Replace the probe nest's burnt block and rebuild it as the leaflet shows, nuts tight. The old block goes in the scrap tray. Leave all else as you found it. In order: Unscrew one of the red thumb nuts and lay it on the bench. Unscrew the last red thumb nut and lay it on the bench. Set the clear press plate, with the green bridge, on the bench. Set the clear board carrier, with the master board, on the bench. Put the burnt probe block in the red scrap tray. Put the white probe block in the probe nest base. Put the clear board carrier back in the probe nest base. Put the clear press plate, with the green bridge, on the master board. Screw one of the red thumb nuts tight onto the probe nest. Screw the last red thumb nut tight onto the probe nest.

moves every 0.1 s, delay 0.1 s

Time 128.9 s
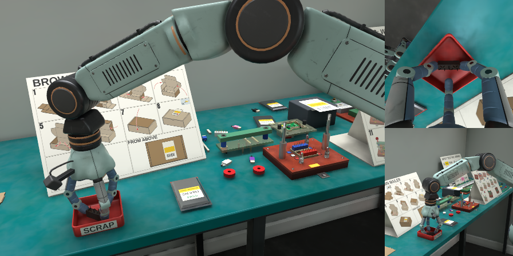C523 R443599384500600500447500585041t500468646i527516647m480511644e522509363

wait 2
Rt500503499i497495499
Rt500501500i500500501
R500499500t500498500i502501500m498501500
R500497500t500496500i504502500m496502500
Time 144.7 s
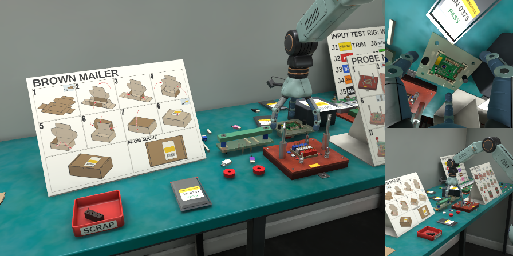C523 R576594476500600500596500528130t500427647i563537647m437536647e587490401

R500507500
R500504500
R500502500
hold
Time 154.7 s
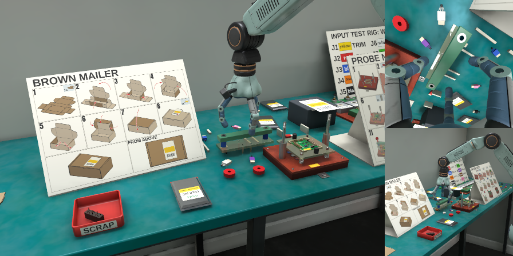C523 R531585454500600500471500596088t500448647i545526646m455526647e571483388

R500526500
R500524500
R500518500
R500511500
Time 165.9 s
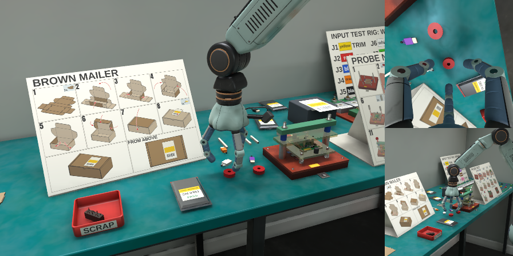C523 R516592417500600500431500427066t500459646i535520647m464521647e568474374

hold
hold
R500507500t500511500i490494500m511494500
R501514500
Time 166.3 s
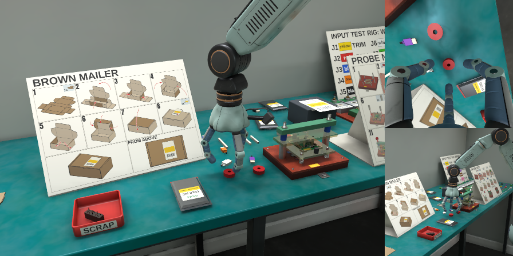C523 R516592417500600500431500427065t500459646i535520647m464521647e568475374

R502517500t500505500i497498499m504498499
R501517500t500504499i494496498m506496498
R500513500t500503500i497498500m502498500
R500507500t500505499i494496499m507496499
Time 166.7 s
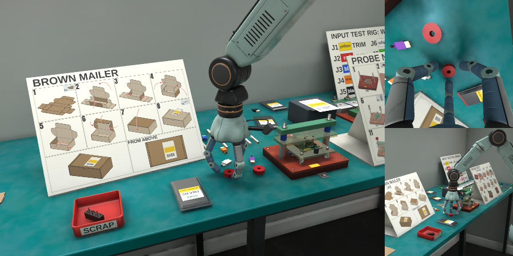C523 R517600417500600500431500427045t500469646i526515646m474515646e565477376

R500503500t500508497i489494496m511493496
Rt500501500i498499500m502499500
Rt500498502i504502502m496502502
hold
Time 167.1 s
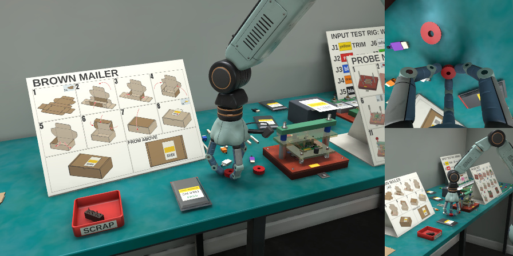C523 R517601417500600500431500427031t500474645i520511645m480511645e565478377

Rt500503501i498499501m502499501
Rt500505500i496498500
Rt500506500m505497500
Rt500505500i496498500m505497500
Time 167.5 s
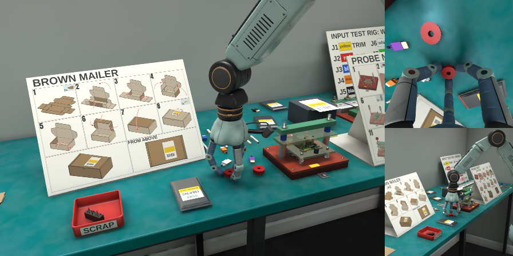C523 R517601417500600500431500427031t500476647i521512646m480511647e565478377

Rt500505500i496498500m505498500
Rt500506500i496498500m505497500
Rt500503499i497498499m504498498
Rt500508496i491495495m510494494
Rt500512493i485491491m516491490
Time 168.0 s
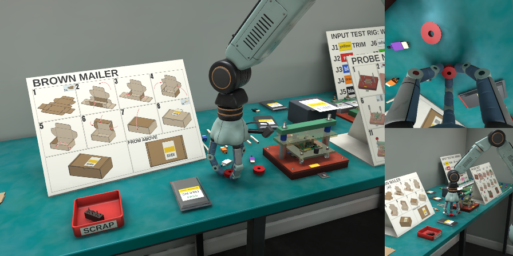C523 R517601417500600500431500427025t500480648i519511647m483510648e565478377

Rt500513494i483491491m517490491
Rm516491491
Rt500510495i486492493m513493493
Rt500508497i489493495m511494495
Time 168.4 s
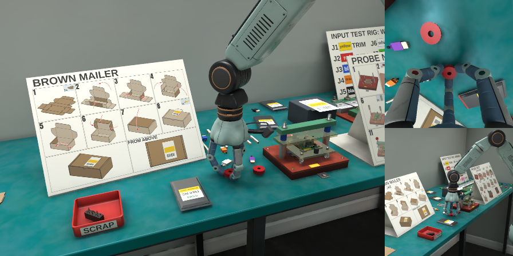C523 R517601417500600500431500427023t500481646i518510646m484509646e565478377

hold
hold
R500493500t500509496
R500485500
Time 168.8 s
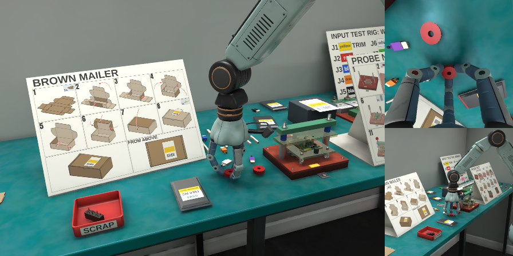C523 R517601417500600500431500427023t500480647i518510646m484509646e565478377

R500471500
R500458500
R500450500i487493494
R500448500t500511495i486493492m513493493
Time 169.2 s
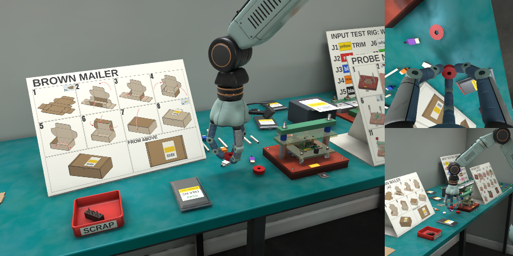C523 R517586417500600500431500427023t500480646i518510646m484509646e569473372

R501454501t500512495i484492492m515492493
R504464501499498499500t500512494i484491491m516492492
R512475504500490499500
R524484508500479500500
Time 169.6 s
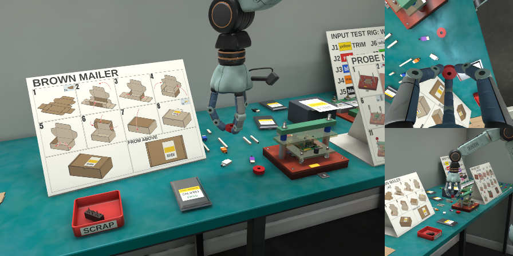C523 R518568417500600500433500425023t500481646i518510646m484509646e576468366

R538490512500468500500t500508497i489493495m511495495
R548493514500461500500t500509496i487492494m513494494
R552495515500458499500t500510496i485491493m514493493
R549496514500459499500t500512494i483491491m515492491
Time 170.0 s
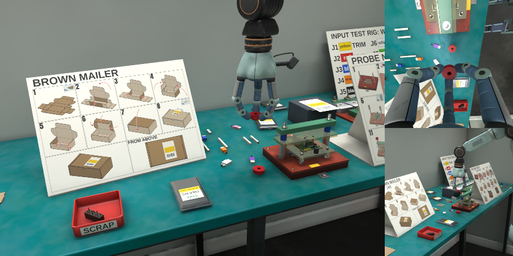C523 R535564422499600500477500403023t500481646i518510646m484509646e584465362

R540498512500464499500m515492492
R529501509500471499500
R518507506500483499500
R511511503
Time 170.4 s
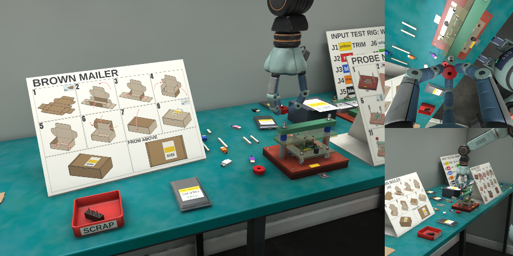C523 R551563427500600500525500403022t500481646i518510646m484509646e589463359

R505510501t500509496i486492493m513493494
R502507501t500507497i488493494m510495495
hold
hold
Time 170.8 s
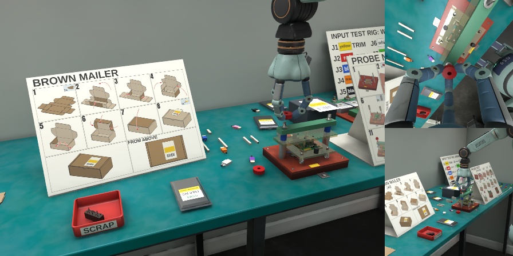C523 R553567428500600499527499404023t500481646i518510646m484509646e589464360

R500500499501500500500
hold
hold
hold
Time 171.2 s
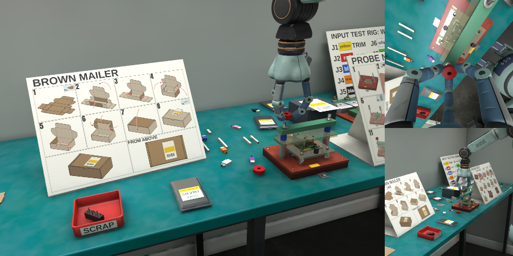C523 R553567427500600500527500404023t500481646i518510646m484509646e589464360

R499502501
R498504500
R498505500
R500505500
R500505500
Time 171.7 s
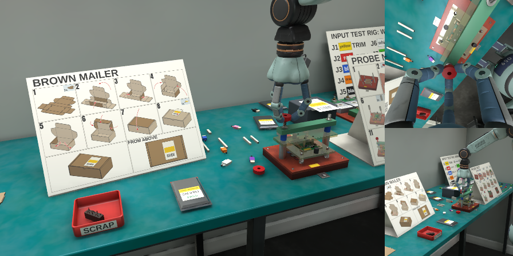C523 R553569428500600500527500404023t500481646i518510646m484509646e589464361

R500505500
R500505500
R500505500
hold
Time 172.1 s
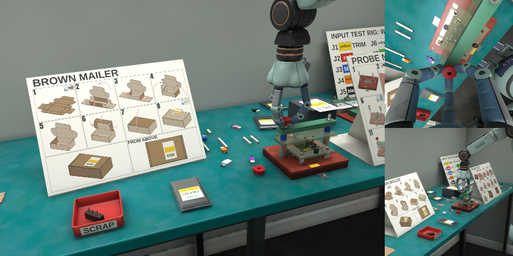C523 R553571428500600500527500404023t500481646i518510646m484509646e588464362

R500501500
hold
hold
R500500501500523500500
R500499501500546500500
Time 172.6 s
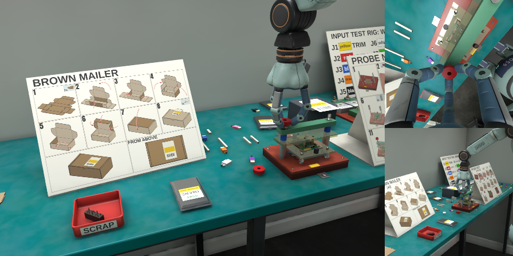C523 R553572427500600500527500404023t500481646i518510646m484509646e588464362

R501499501500555500500t501508497i486493493m511494495
R501500501500555500500t501510496i485493492m513493494
R501500501500555500500t501511495i483492491m514492492
R501499500500555500500t501512495i483491491m515491492
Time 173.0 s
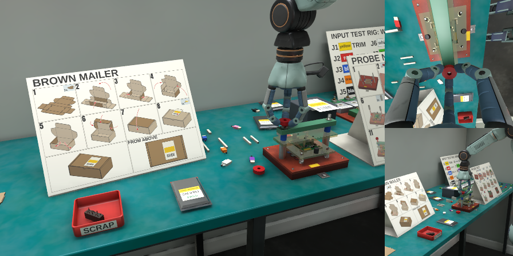C523 R553572428500600500454500411023t500481646i518510646m484510646e588464362

R500499500500555500500t501511495
R500500500500556500500t501511495
R501500500500556500500
R501499499500555500500
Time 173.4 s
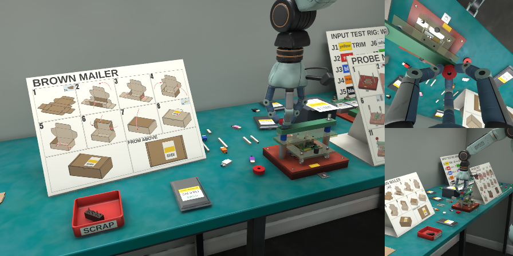C523 R553572428500600500403500475023t500481646i518510646m484509646e588464362

R500499499500556500500
R500500499500555500500
R500500499500555500500
R500499499500556500500
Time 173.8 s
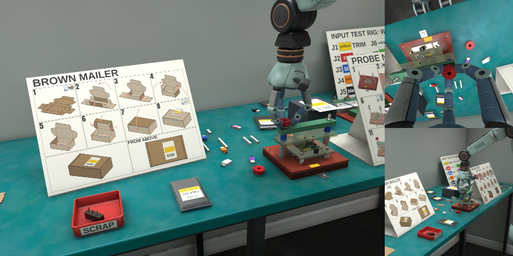C523 R553572428500600500416500554023t500481646i518510646m484509646e588464362

R499499499500555500500
R499500499500555500500
R499500500500555500500
R499500500500555500500
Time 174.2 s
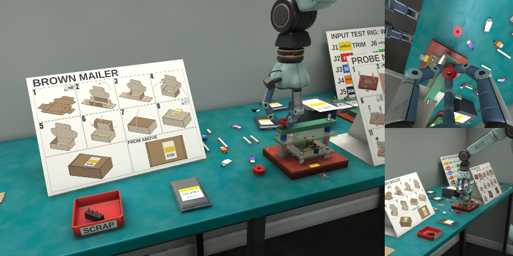C523 R553572427501600500484500599023t500481646i517510646m484509646e588464362

R499499500500556500500
R499499500501556500500
R499500500501556500500t501511495m516493492
R499500500500556500500
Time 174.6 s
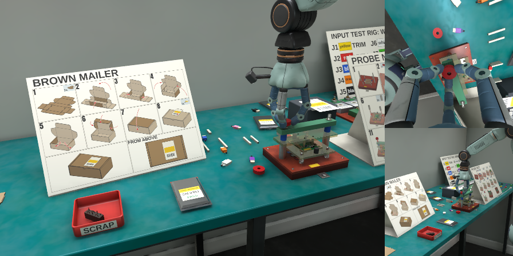C523 R553572427501600500562500579023t500481646i517510646m483509646e588464362

R499500501500555500500
R499500501500555500500
R499499501501555500500
R499500501501556500500
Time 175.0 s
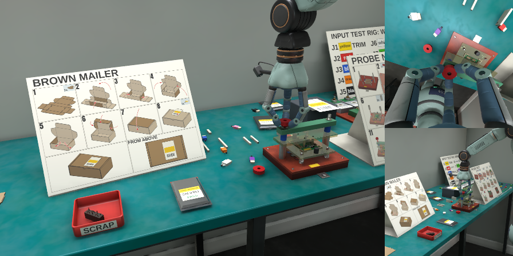C523 R553572427500600499600500508023t500481646i518510646m484509646e588464362

R499500501500555500500
R500500501500552500500
R500500501500532500500
R500499501500512500500
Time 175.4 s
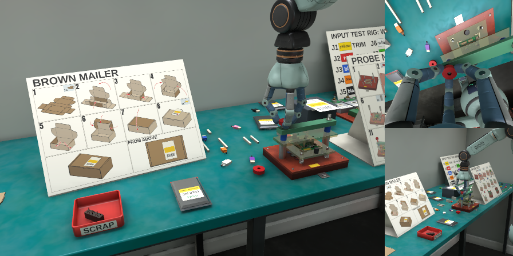C523 R553572427500600500574500433023t500481646i518510646m484510646e588464362

hold
hold
R500500501500498500500t501508496i487493493m512494494
R501501501t500503499i496497498m504498498
